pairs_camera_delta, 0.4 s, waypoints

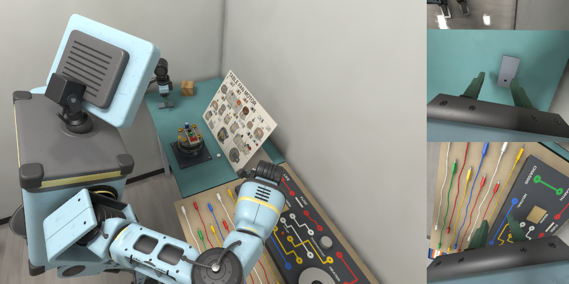R 147 230 846, -3 67 74, 48 -64 60, 42. L -262 -228 1379, -2 67 74, -19 -73 66, 56. Base. Camera 1794, 3 -66 -75

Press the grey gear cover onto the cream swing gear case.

R: position x=+0 y=+0 z=+0 | L: position x=-10 y=-8 z=+24 rotation rx=+0.1 ry=-1.1 rz=-1.4 | base forward=+0 left=+0 turn_left=+0.0
